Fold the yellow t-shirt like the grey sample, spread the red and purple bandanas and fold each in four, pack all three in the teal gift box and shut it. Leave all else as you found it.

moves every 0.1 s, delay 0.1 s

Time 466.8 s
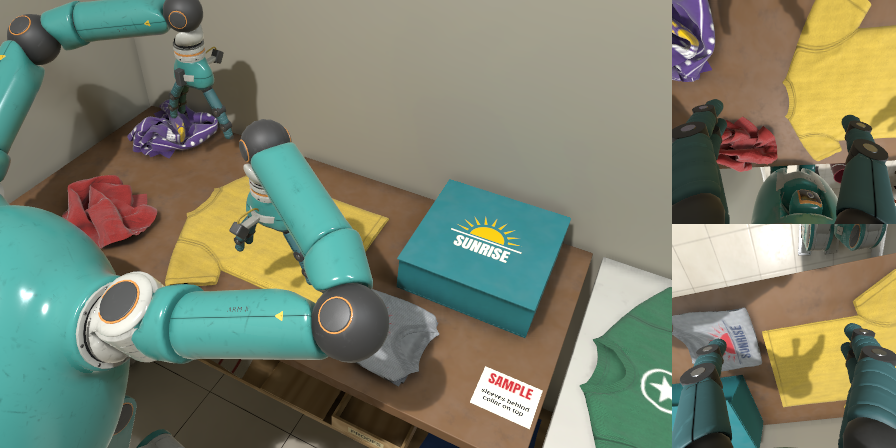C543 R474687430500600500419500559126t500425646i512574647m488574647e503646364 L429677522500600501582500442126t500575645i512426647m488426647e355633523

hold
B500498501
B500495502
B501489503
B502483505
B502478507
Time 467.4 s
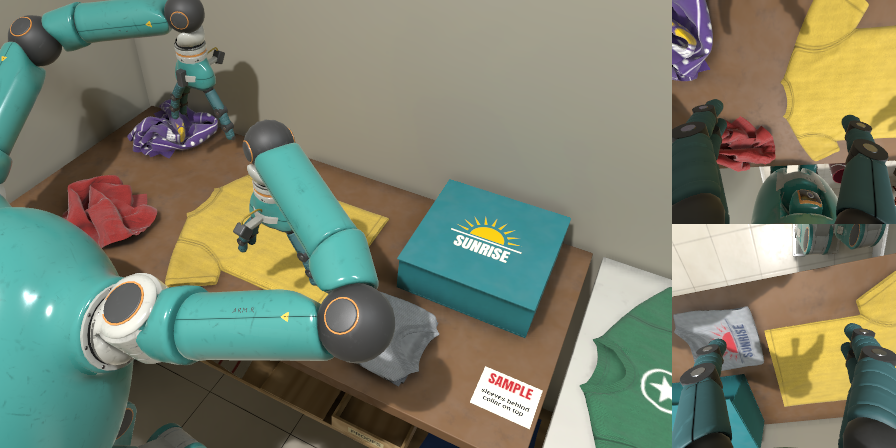C543 R476687429500600500419500558126t500425646i512574647m488574647e505646363 L430677521500600501582500443126t500575645i512426647m488426647e356633521

B502475509
B502471510
B503468511
B503466512
B503465512
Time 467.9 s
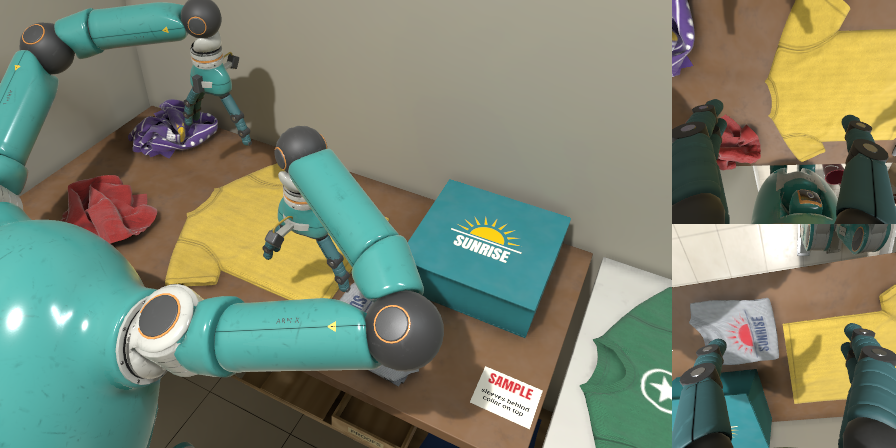C543 R489687425500600500417500555126t500425646i512574647m488574647e519646361 L439677515500600501584500446126t500575645i512426647m488426647e365633513

B503464512
B503465512
B503466512
B503468511
B502471510
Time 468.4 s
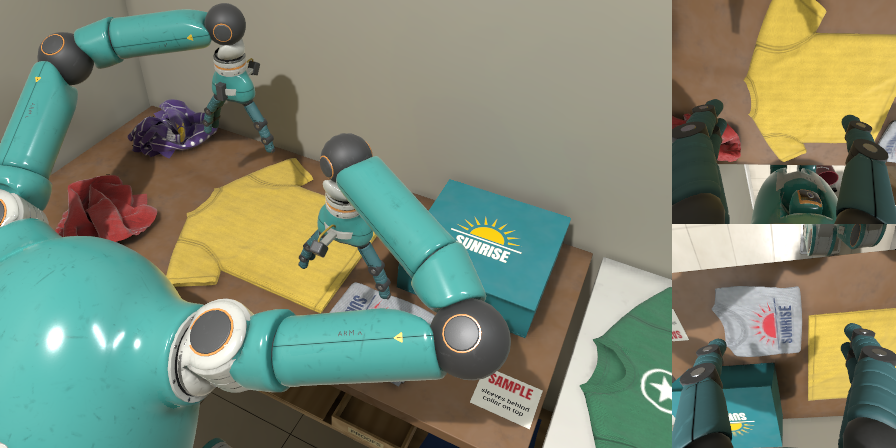C543 R504687421500600500414500551126t500425646i512574647m488574647e537646358 L451677509500600501586500450126t500575645i512426647m488426647e376633503

B502475508
B502480507
B501484506
B501489504
B500495502
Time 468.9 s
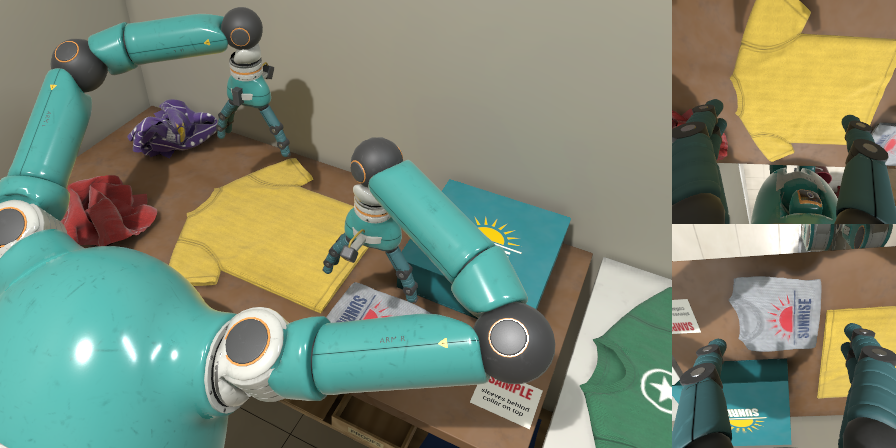C543 R514687419500600500413500549126t500425646i512574647m488574647e550646357 L458677505500600501588500452126t500575645i512426647m488426647e384633497

hold
hold
hold
hold
hold
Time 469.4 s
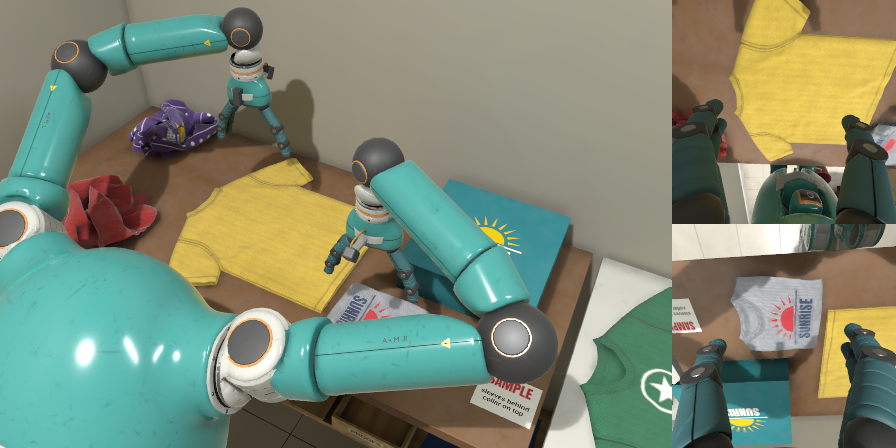C543 R514687419500600500413500549126t500425646i512574647m488574647e551646357 L458677505500600501588500452126t500575645i512426647m488426647e385633496

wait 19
Rt500501500i500499500m500499500 L499500499t500499500i500501500m500501500
R497500502t500509500i500491500m500491500 L496500495t500491500i500509500m500509500
R493501504t500512500i500488500m500488500 L493500490t500488500i500512500m500512500
R491501506t500511499i500489499m500489499 L491500487499500500500t500489500i500511500m500511500
R491501506t500508499i500490499m500490499 L490501485499500501500t500492500i500511500m500511500
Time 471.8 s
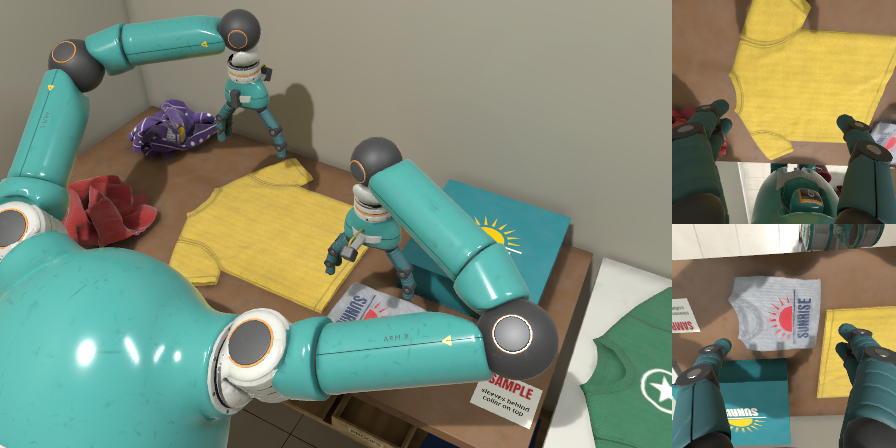C543 R513687420500600500413500549115t500433646i512565647m488565647e551645358 L457677502500600501588500452115t500567646i512435647m488435647e383633496

R490502506t500506500i500489500m500489500 L490502484499500501500t500494500i500511500m500511500
R489503506t500506500i500488500m500488500 L489502483t500494500i500511500m500511500
R489503507t500506500i500488500m500488500 L488503482499500501500t500494500i500511500m500511500
R489503508t500507500i500488500m500488500 L488503482498500501500t500493500i500511500m500511500
R489503508t500508500i500488500m500488500 L488504481t500492500i500511500m500511500
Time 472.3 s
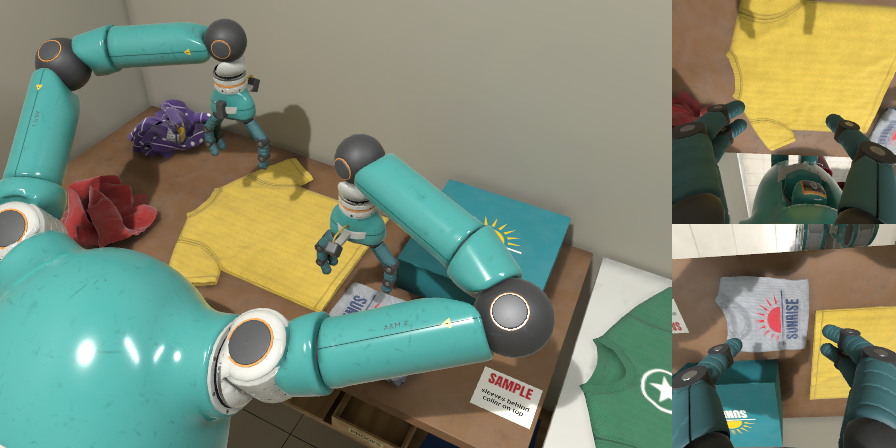C543 R507688423500600500413500549086t500445646i512548647m488548647e551643365 L451678493499600499588501452088t500556646i512451647m488451647e377632497

R488504508t500509500i500488500m500488500 L487505481t500492500i500511500m500511500e488496498
R488505508t500509500i500488500m500488500 L486506480498500501500t500491500i500512500m500512500
R488506508t500509500i500489500m500489500 L486507480t500491500i500512500m500512500
R488506508t500509500i500495500m500495500 L487509481498500501500t500491500i500505500m500505500
R489507508t500512500i500496500m500496500 L487509481t500489500i500506500m500506500
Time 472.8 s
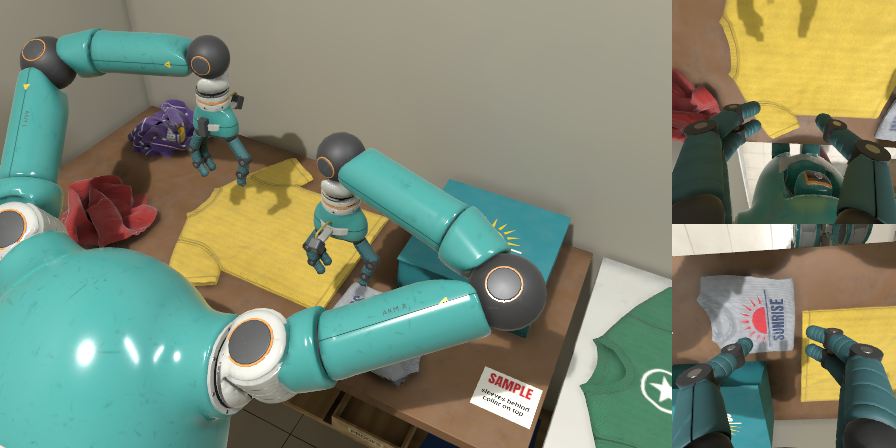C543 R501691428500600500413500548056t500457646i512530647m488530647e551642374 L444681482498600497588500452058t500543646i512468647m488468647e371631496

R489508507t500512500 L487510481498500501500t500488500
R489508507t500503499i500496499m500496499 L488510481498500501500t500497499i500504499m500504499
R490508507t500511497i500489497m500489497e497496512 L488511482498500501500t500487496i500511497m500511497
R491508507t500504500i500498500m500498500 L488512483t500495499i500503499m500503499
R491508506t500513497i500493498m500493498 L489513484498500501500t500487497i500508498m500508498
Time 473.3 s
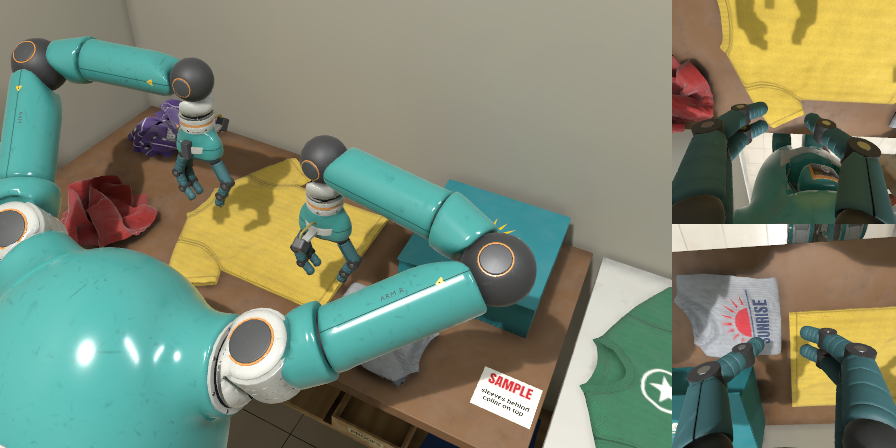C543 R495695432500600500413500549036t500470645i512523646m488523646e550641382 L437687472497600494588500452037t500530645i512476646m488476646e367633497

R492510505t500499501i500505501m500505501 L489513484t500502501i500495501m500495501
R493510505i500505501m500505501 L490513485498500501500e496501500
R494509505 L491514486t500505502e497499499
R495509504 L491514487498500501500
R496510503 L492514488
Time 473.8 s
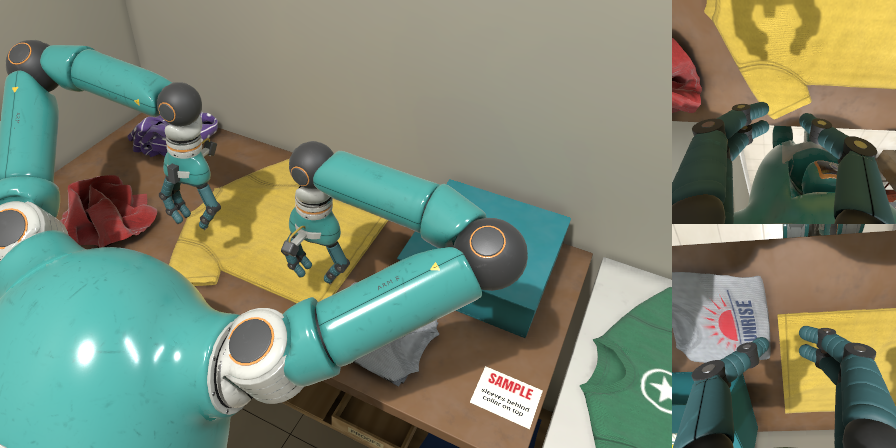C543 R490700435500600500413500548034t500474645i512525646m488525646e548641388 L431694463495600491588500452034t500526645i512475646m488475646e364633497

R496510503 L493514490499500501500
R496510503 L493514491499500501500
R497511503 L493513491498501501500
R497511503 L494512492
R497512502 L495513493
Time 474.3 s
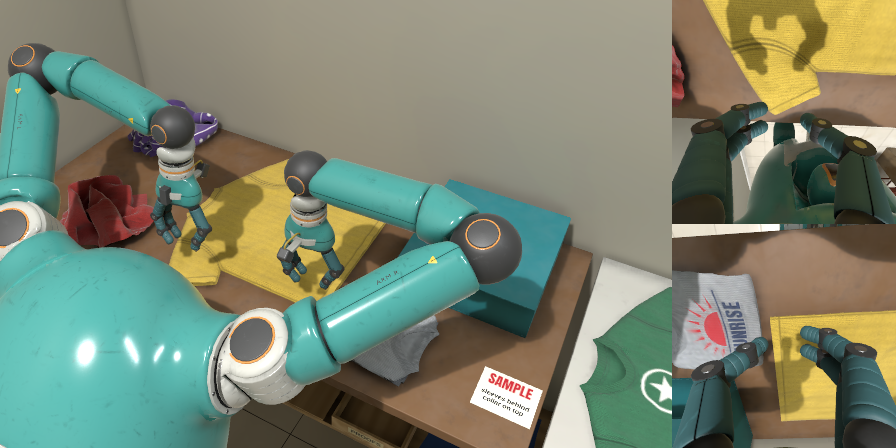C543 R488705437500600500413500548035t500474645i512526646m488526646e548643392 L427702457494599489588500452036t500527645i512474646m488474646e364636498

R498512502 L496514493
R499511501 L496515495
R499510501 L497516495
R499510501 L497515496
R499510501 L498514497
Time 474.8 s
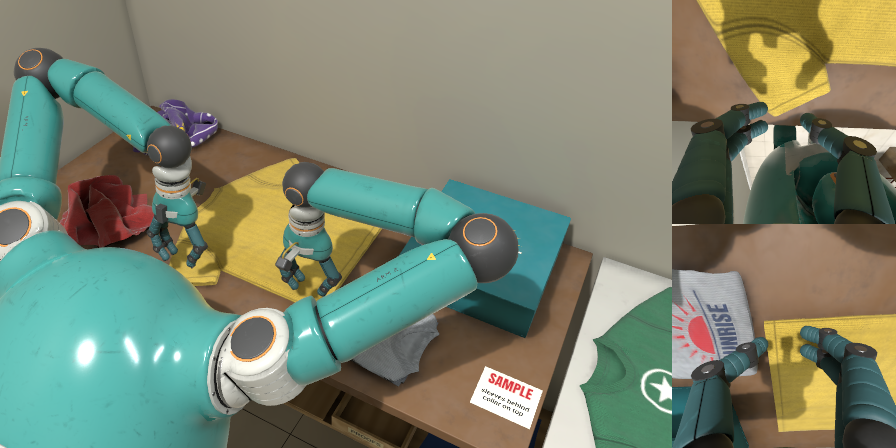C543 R487712438500600500413500548035t500474645i512526646m488526646e548646395 L425710454493599488587500452036t500527645i512474646m488474646e366639500

R500509501 L498513497e504503501
R500507500 L498511497e502501501
R500504500 L499506499
hold
L500500500
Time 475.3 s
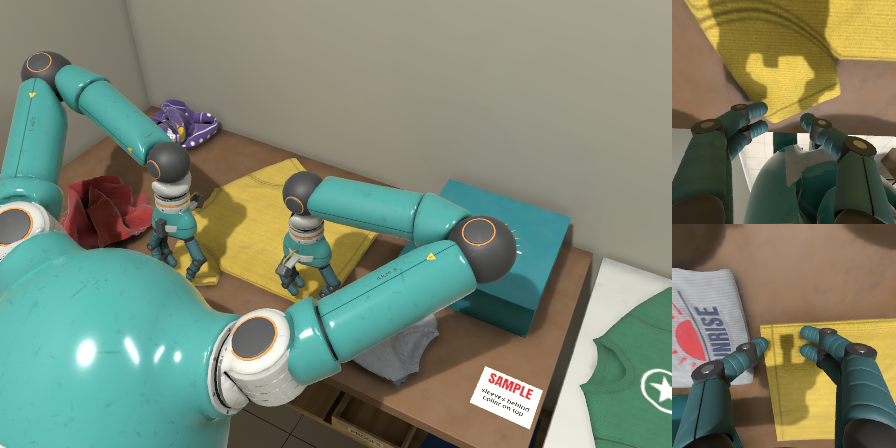C543 R487716438500600500412500548035t500474645i512526646m488526646e548648397 L424716452493599488587500451036t500527645i512474646m488474646e367641500

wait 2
R500503500 L500503500
R500506501 L500506501
R499509502 L501508502
R499509502 L501508502
R500508502 L501508502
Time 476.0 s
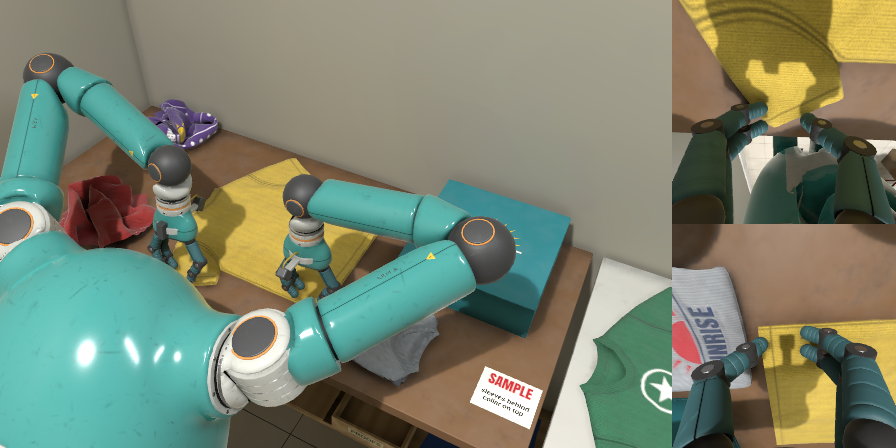C543 R487718438500600500413500548035t500474645i512526646m488526646e548649398 L424718453493599488587500451036t500527645i512474646m488474646e368642501

R500508501 L501507501
R500506500 L501505500
R500503500 L500503500i500500501
hold
Rt500499501
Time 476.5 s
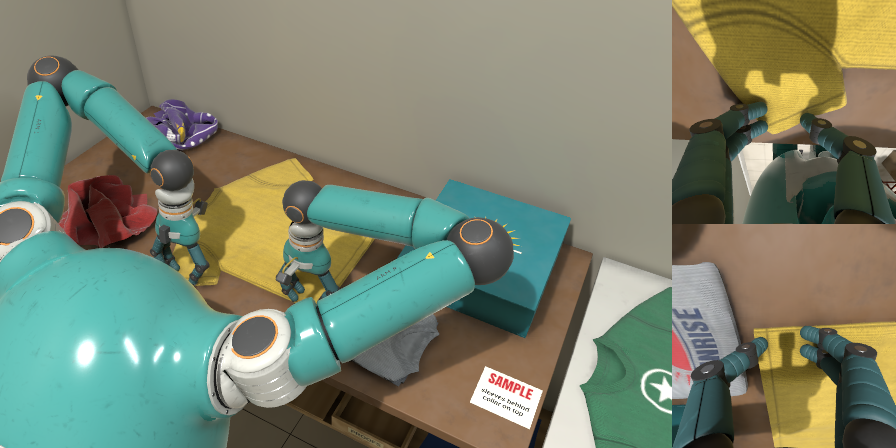C543 R487721439500600501413500548036t500473645i512526646m488526646e548651399 L424721453493599489588500452035t500527645i512474646m488474646e369643502

Rm500501501 L500502500
Ri500501501 Lt500501500
hold
R500502500m500501501 Li500499501
Li500499501
L500501500i500499502
hold
Rm500502501
hold
Rt500499500
R500502500t500504500i500496500m500497500 Lt500496500i500505500m500503500
Rt500505500i500495500m500495500 L501503500501500500500t500495500i500506500m500504500
R499502500t500505500i500495500 L501503500503499500500
Rt500505500i500495500m500495500 L501502499503500501500t500495500i500506500m500504500
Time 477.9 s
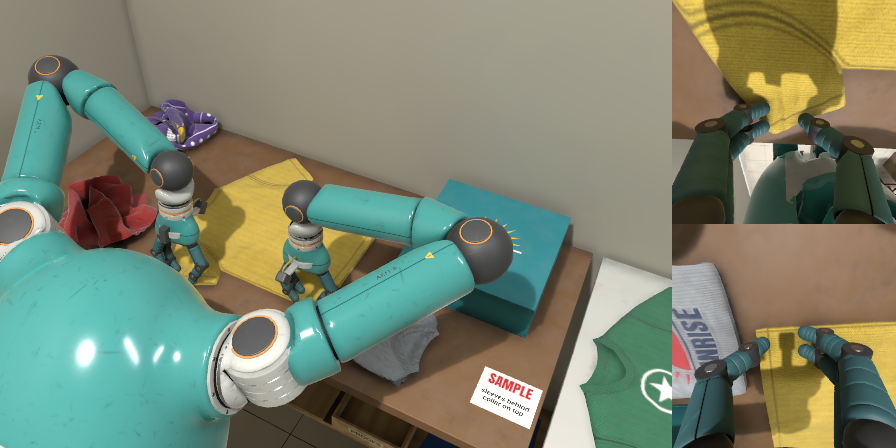C543 R486721439500600501413500548029t500476646i512522647m488523647e548651399 L424721453493599490588502452030t500524645i512477647m488477646e369643502

R499502501t500505500i500495500m500495500 L501502499503500501500t500495500i500505500m500504500
Rt500505500i500495500m500495500 Li500505500m500504500
Rt500505500i500495500m500495500 L500502500t500496500i500505500m500504500
R499501501t500505500i500495500m500495500 L500502500t500496500i500505500m500504500
R499502501t500505500i500495500m500495500 L501502499t500496500i500505500m500504500
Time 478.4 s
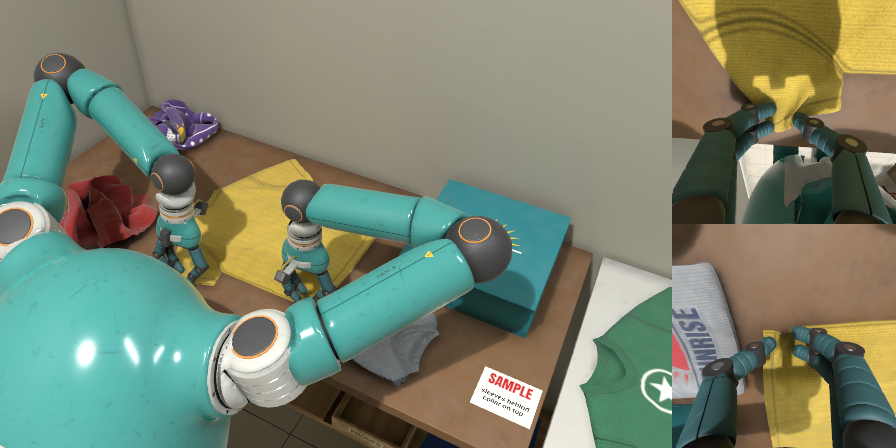C543 R486721439500600501413500548016t500483645i512516647m488516646e548651400 L425721453492600494588504452017t500518645i512484646m488482646e372642501

R499502500t500505500i500495500m500495500 Lt500496500i500505500m500504500
R499502500t500505500i500495500m500495500 L501502499t500496500i500505500m500504500
Rt500505500i500495500m500495500 L501502499t500496500i500504500m500504500
R499502501t500505500i500495500m500495500 L501502499t500496500i500504500m500504500
Rt500505500i500494500m500495500 L502502499t500496500i500504500m500504500
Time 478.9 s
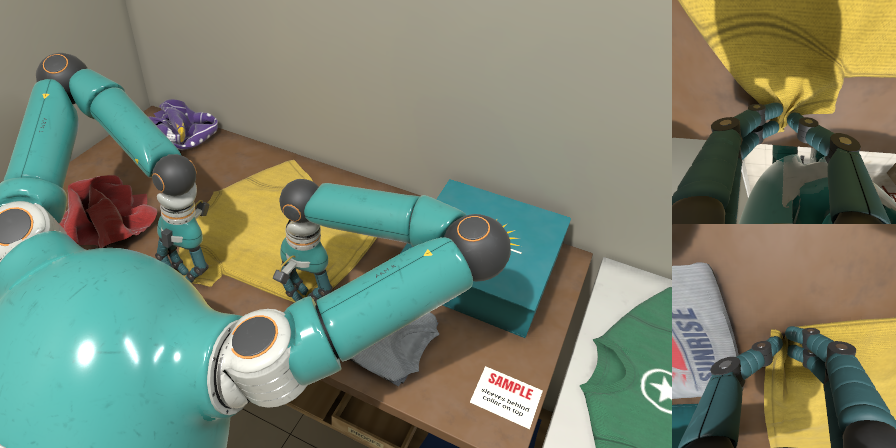C543 R485721440500600501413500548002t500490645i512509647m488510646e548651400 L425721453492600494588504452005t500512645i512491646m488488646e373642501

R499502500t500505500i500494500m500495500 Lt500496500m500504500
Rt500501500i500494500m500495500 Lt500496500i500504500m500504500
Ri500494499m500494499 L500502500t500496500m500505500
R500502500m500493499 Lt500496500i500504500m500505500
Rt500508496i500494497m500494497 Lt500501500i500502500m500506500
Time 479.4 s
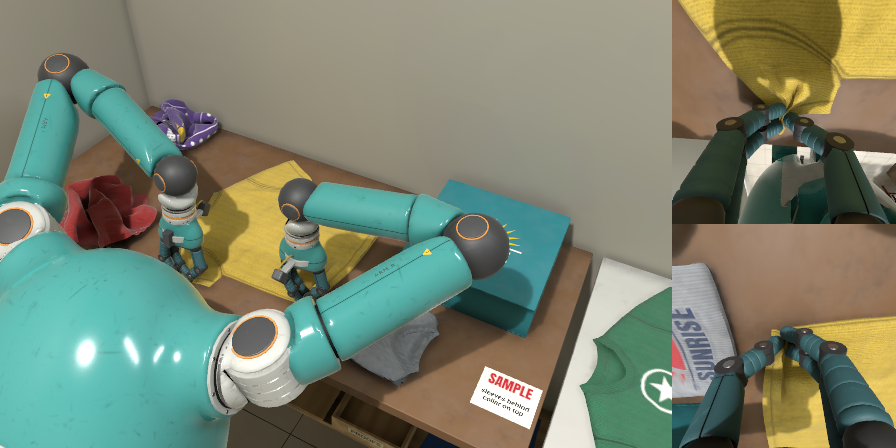C543 R485721440500600501412500548000t500491646i512503648m488507648e547651401 L426721452492600494588504452000t500508646i512494646m488492647e374642501

R501502499499500500500t500520490i500486493m500485493 Li500499500m500507499
Rt500530482i500478487m500477487 L500502500t500494497i500504498m500506497
R500502500t500530480i500479487m500475486 Lt500482491i500513494m500513493
Lt500472483i500521489m500521487
Lt500470481i500523487m500523486
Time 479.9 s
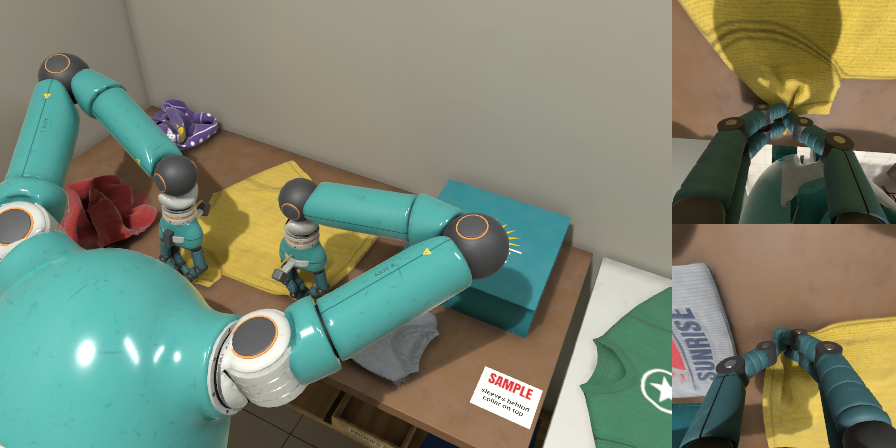C543 R485721440500600500412500548000t500495645i512497645m488506647e547651401 L426721452492600494588504452000t500506645i512496646m488496647e374642501

Lt500473482
hold
Lt500484488i500517490m500513492
Lt500485489i500513492m500512493
hold
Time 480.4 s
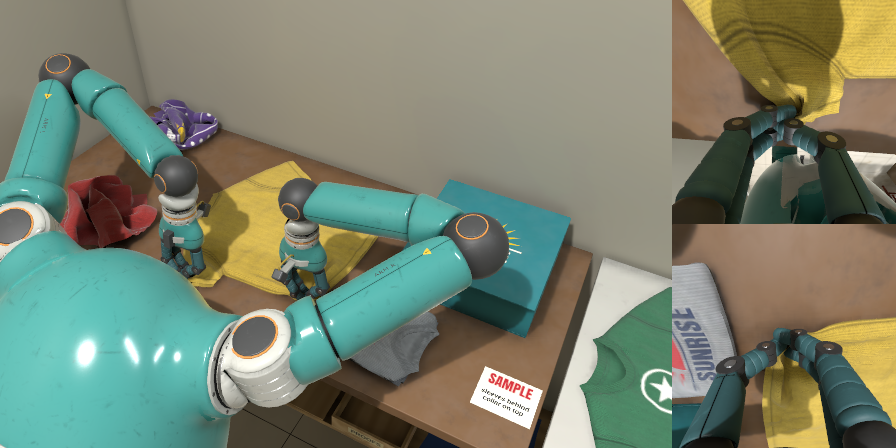C543 R485721440500600500412500548000t500495645i512497644m488506647e547651401 L426721452492599494588504452000t500494639i512504642m488505641e374642501

Lt500484489i500515492m500514493
Lt500483490i500516491m500516492
hold
Lt500483489i500517490m500517490
Lt500482488i500518490
R501501500 L500499500
R501499500 L500497501t500482487
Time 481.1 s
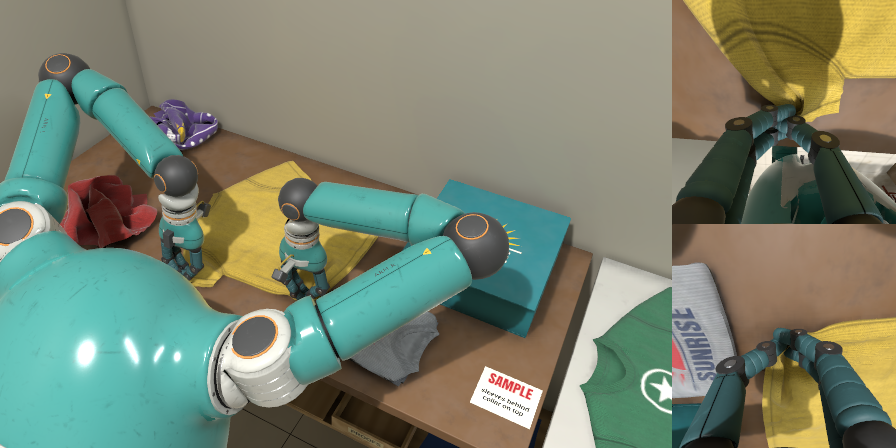C543 R485721440500600500412500548000t500495645i512497644m488506647e547651401 L426721452492599494588504452000t500493640i512504644m488505643e374642501

R501496501 L500495501i500518489
R501493501 L501494501
R501492501 L501493501
R501493501 L501492501
R500493502 L501493501
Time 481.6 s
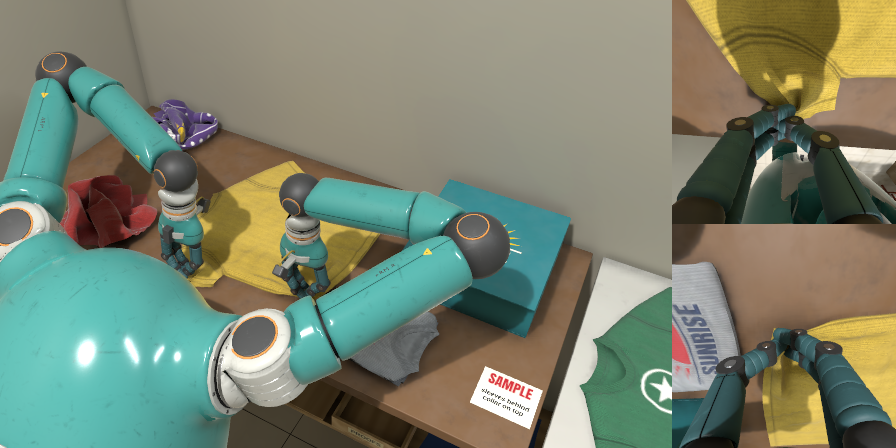C543 R485718440500600500413500548000t500495645i512497644m488506647e547650401 L426718453492599494588504452000t500492641i512504644m488505643e373641501

R500494502 L501494501
R500496501 L500496500i500518489m500517490
Lt500513505i500491502m500490503
Li500491503m500490504
Lt500512504m500491503
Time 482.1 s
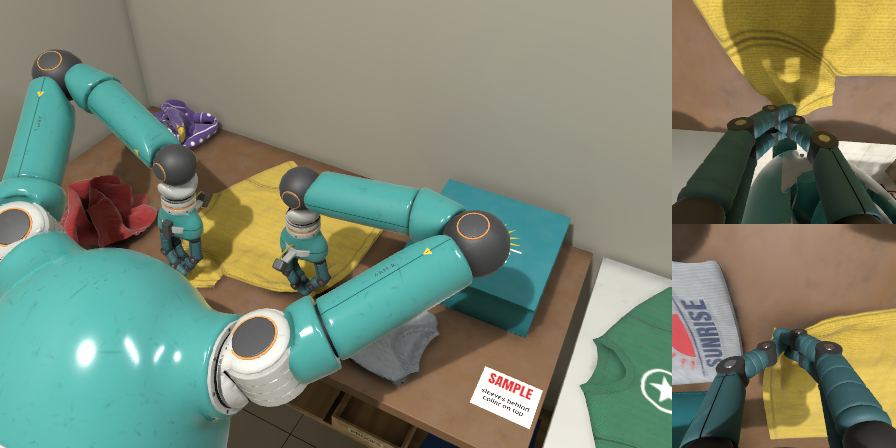C543 R485716441500600500412500548000t500495645i512497644m488506647e547649400 L426716453492599494588504452000t500494641i512504644m488504644e373640500

Li500493503m500492503
Li500492503
Lt500511504
Lt500512504
Li500490504m500490504
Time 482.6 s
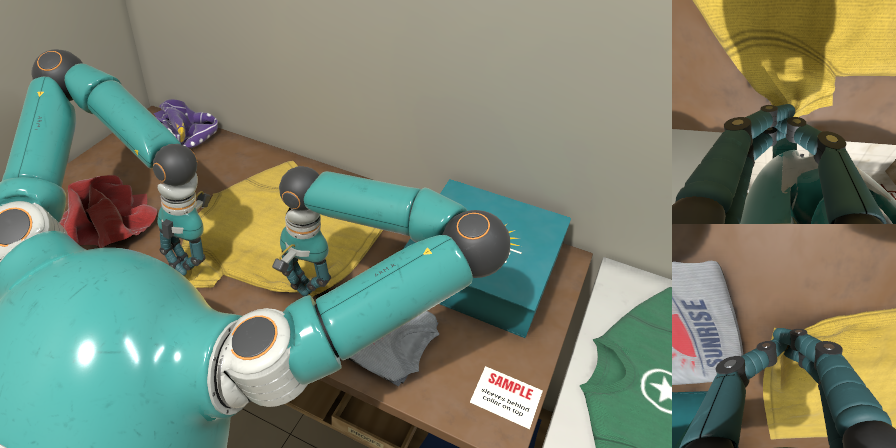C543 R485716441500600500413500548000t500495645i512497644m488506647e547649400 L426716453492599494588504452000t500496640i512504643m488504643e373640500

hold
hold
Lt500511504m500489505
Li500489505
hold
Lt500510503
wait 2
L500500501t500509503
L501500502t500515504i500482507m500482507
L501501502501500499500t500528505i500475507m500475507
L502501503t500536504i500461507m500461507
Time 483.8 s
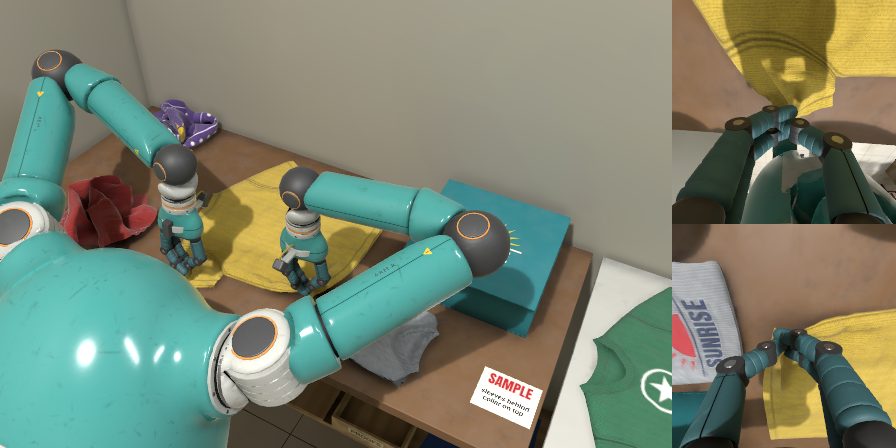C543 R485716441500600500412500548000t500495645i512497644m488506647e547649400 L427716453492599494588504452000t500499638i512506641m488506641e372640500

L502501503t500538505i500462508m500462508
L502501503501501499500t500526503i500471503m500470504
L502501503t500508501i500489500m500488500
L502500503501500499500t500500501m500496499
L501500503t500498501i500499499
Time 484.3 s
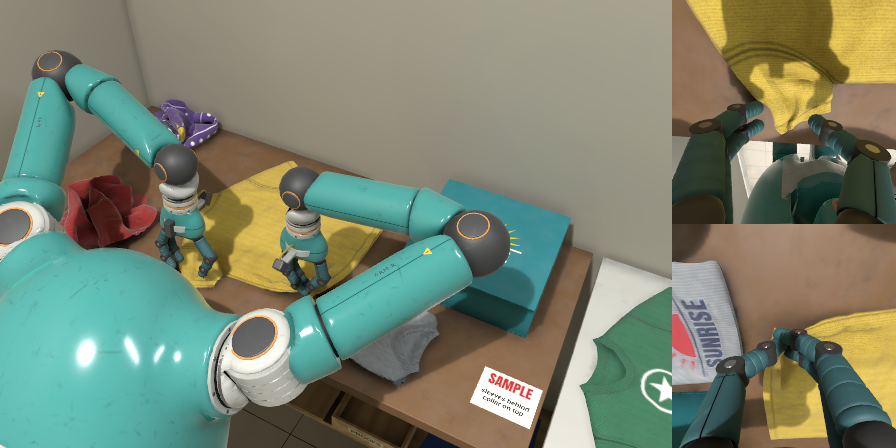C543 R485716441500600500412500548000t500495645i512497644m488506647e547649400 L428716455494600495587503452051t500536643i512468648m488468648e372640501

L501501503501500500500t500498501i500501499
L502501503t500498501m500501500
hold
hold
L500500500i500501500
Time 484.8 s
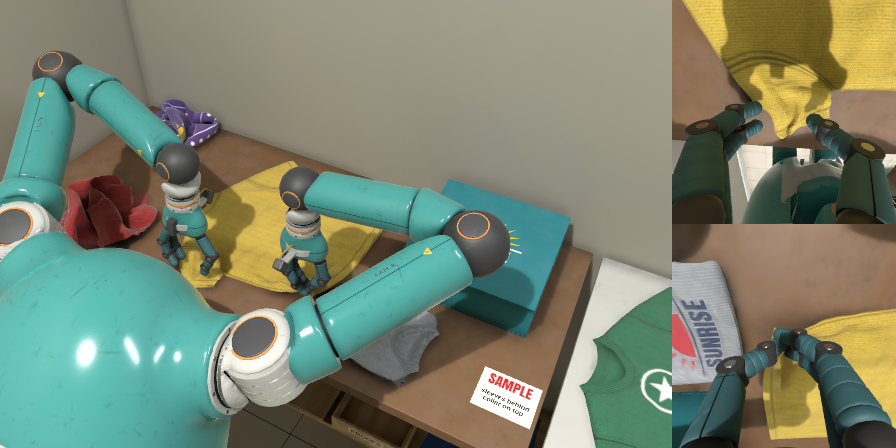C543 R485716441500600500412500548000t500495645i512497644m488506647e547649400 L428716457494600497588504452048t500533645i512468647m488469647e372641501

Lt500499501
hold
Lm500501500
Lt500499500
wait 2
L501502500501500499500
L502505499
L502507499502500500500
L503509498502500500500
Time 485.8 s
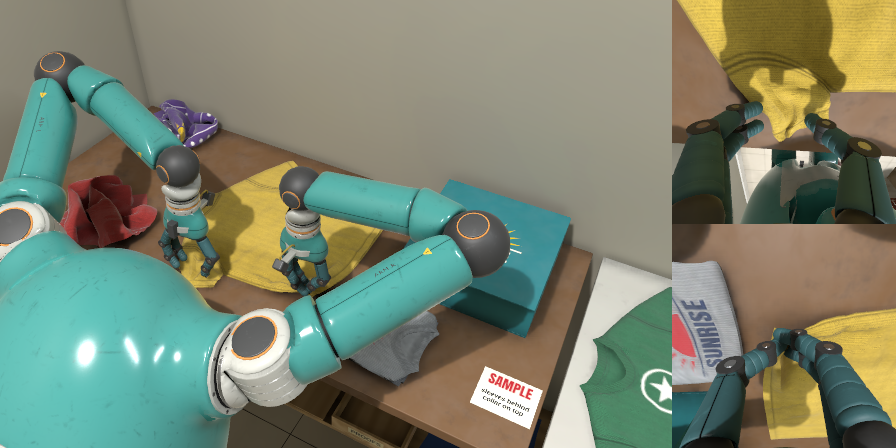C543 R485716441500600500412500548000t500495645i512497644m488506647e547649400 L429718456495600498588503452046t500532645i512469647m488469647e373641501

L504509498502500500500
L503508499502500500500
L502506499
L501505500501500500500
L500504500
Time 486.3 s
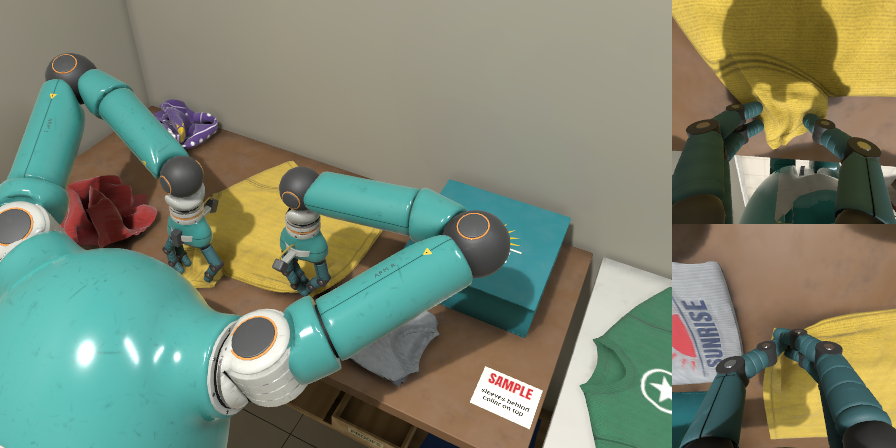C543 R485716441500600500412500548000t500495645i512497644m488506647e547649400 L431721456496600501587504452043t500529644i512469647m488469647e378642501

L499502501t500503502i500501500
Lt500504502
hold
L500503500t500504501
Lt500505501
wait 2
Lt500497501i500506500m500506500
Lt500496501
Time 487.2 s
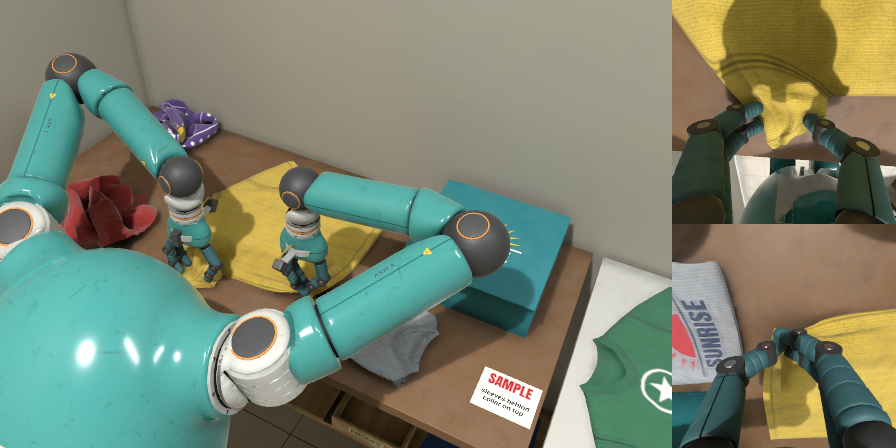C543 R485716441500600500412500548000t500495645i512497644m488506647e547649400 L431721456496600501587504452043t500530645i512469647m488469647e378642501

Lt500496500m500506499
L499503501t500495500i500506500m500506500
Lt500495500i500506500m500506500
Li500506500m500505500
Lt500496501i500506500m500506500
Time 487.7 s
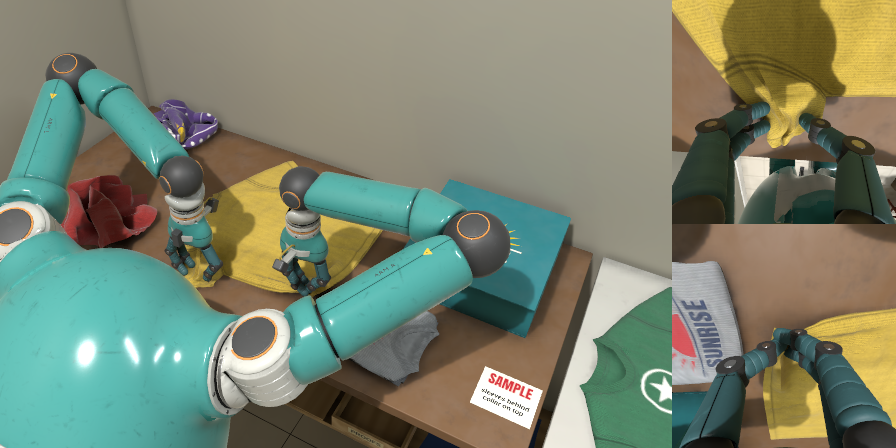C543 R485716441500600500413500548000t500495645i512497644m488506647e547649400 L431721456496600501587504452030t500525645i512478647m488478647e378642501

Lt500496501i500506500m500506500
Lt500495500i500506500m500506500
Lt500494500i500506500m500506500
Lt500495500i500506500m500506500
Lt500495500i500506500m500506500
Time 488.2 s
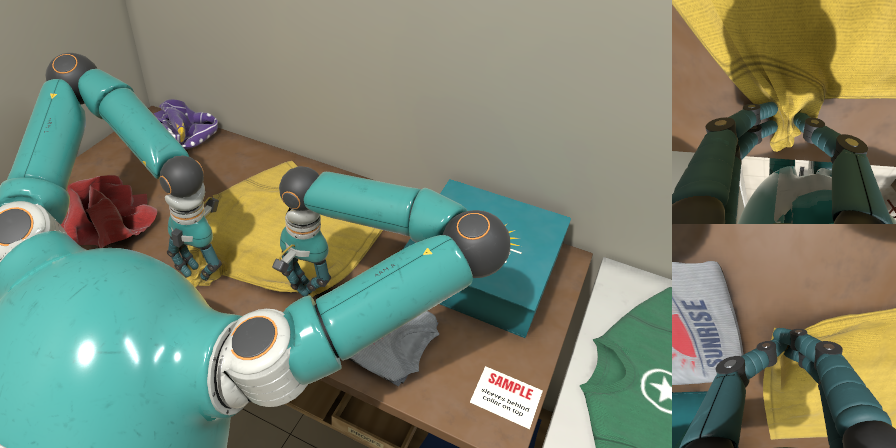C543 R485716441500600500412500548000t500495645i512497644m488506647e547649400 L431721456496600501588504452015t500518645i512486647m488486647e378642501

Lt500495500i500506499m500506499
Lt500495500i500506499m500506499
Lt500495500i500506500m500506500
Lt500501500
Lt500501500i500506500m500506500
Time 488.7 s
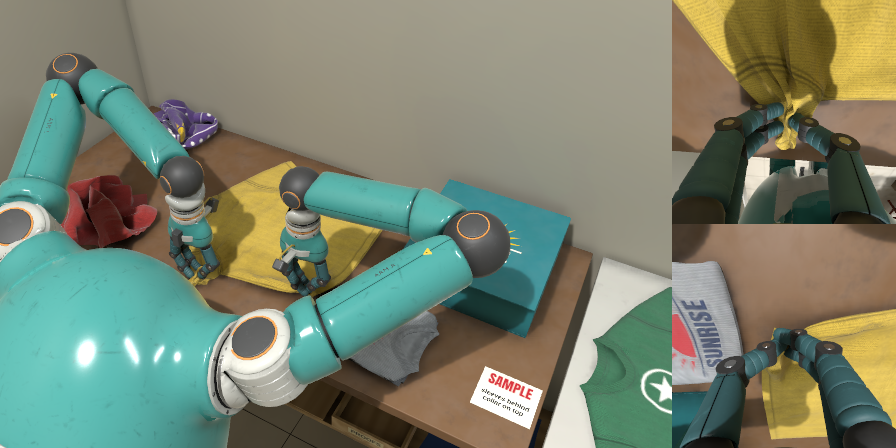C543 R485716441500600500412500548000t500495645i512497644m488506647e547649400 L431721456496600502588505452003t500513646i512492647m488493647e378642501

Lt500498499i500503498m500503498
Lt500486494i500510494m500511494
L500503500t500475487i500518490m500519489
L499502500t500468481i500524486m500525485
L499502500m500524486
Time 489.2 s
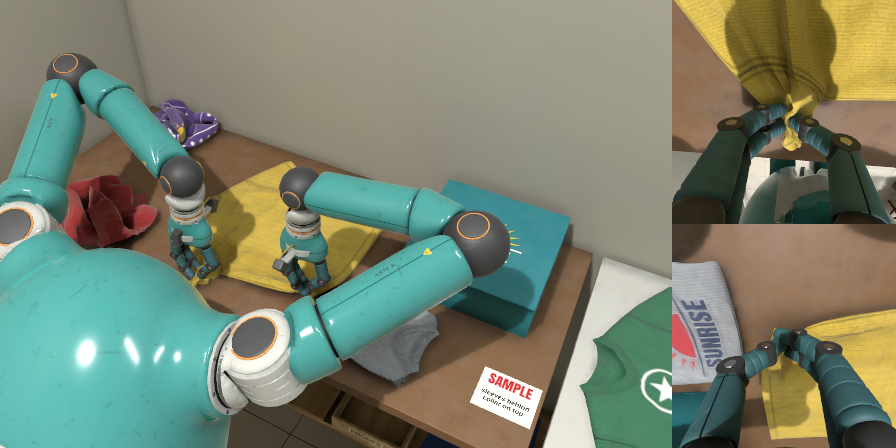C543 R485716441500600500412500548000t500495645i512497644m488506647e547649400 L431721456495600502588505452000t500512645i512495646m488496647e378642501

hold
L499503500
Lt500470482
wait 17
R501499501499500501500 L499500501499500500500
R501498501498500501500 L500496502498500500500
R501497502498500501500 L500493503497500501500
R501497502498500501500 L501491503497500501500
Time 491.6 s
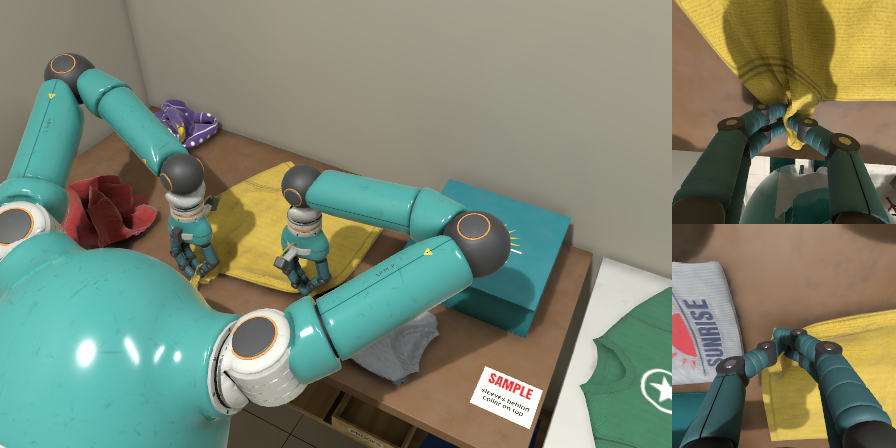C543 R486715441499600498412500548000t500495645i512497644m488506647e547649400 L431720456495600500588504452000t500512645i512495646m488496647e377642501

R501497502497500502500 L501490503497500500500
R501497502497499502500 L502490504497500500500
R502497503497500502500 L502490505497500501500
R502497503496500502500 L502490506497500501500
R502497503496500502500 L503490507497500500500
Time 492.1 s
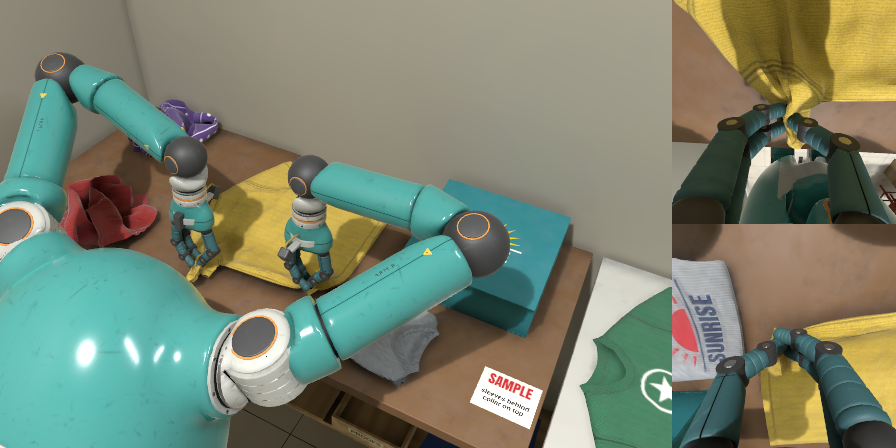C543 R486714442495600493412500548000t500495644i512497644m488506647e547649401 L432714458494600494587502452000t500512645i512495646m488496647e373641501

R502497504496500502500 L503490507496500500500
R503497504496500502500 L504490508496500501500
R503498505496500502500 L504491509496500501500
R503498505495500503500 L505492510496500502500
R503497506494500504500 L506491512495500503500e501499500
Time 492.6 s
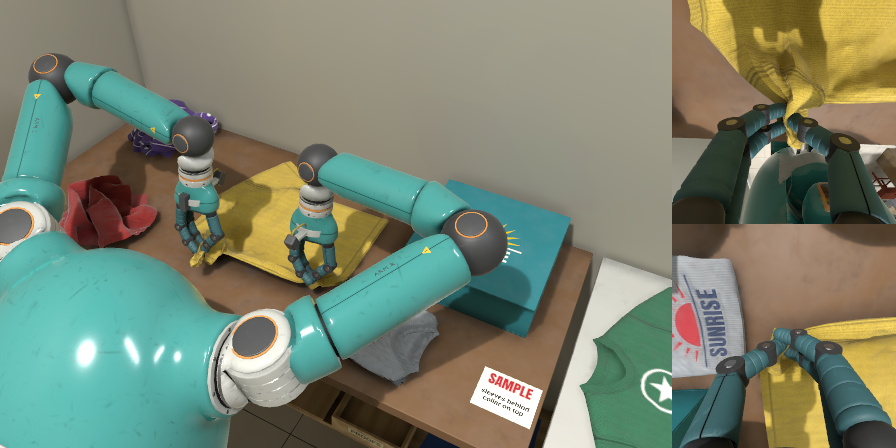C543 R488712444491598484412500548000t500495644i512497644m488506647e547650402 L433709463493599487587500451000t500512645i512495646m488496647e370642501

R504497507493500504500 L508491514494500503500e503499500
R505498507493500503500 L508492515494500503500
R505498507493500503500 L509493516495500503500
R505498508493500504500 L509493517495500503500
R505499508493500504500 L509495517494500503500
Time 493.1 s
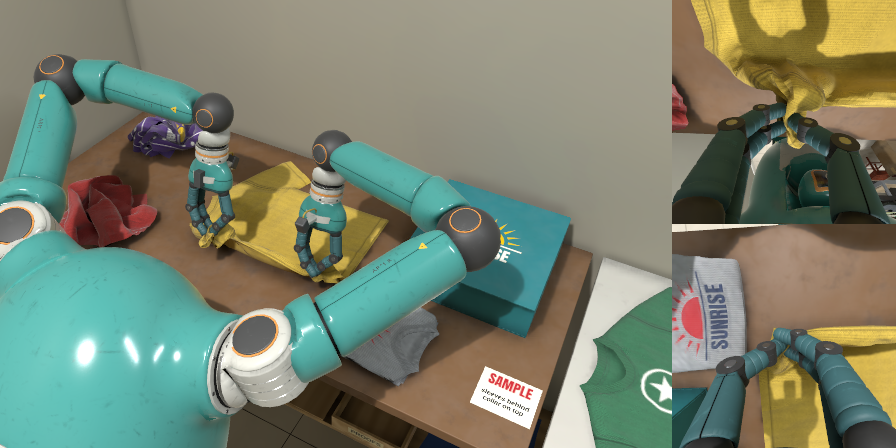C543 R490711448485595472412500548000t500495644i512497644m488506647e546652406 L438704471487596476587500451000t500512645i512495646m488496647e372643502

R505499508493499504500e496503509 L509497517494500503500
R505500508493500504500e495502510 L509500516493500504500
R505501508492500504500 L508502515492500505500
R505503508492500504500 L508504515492500505500
R505504507492500504500 L507506515492500504500
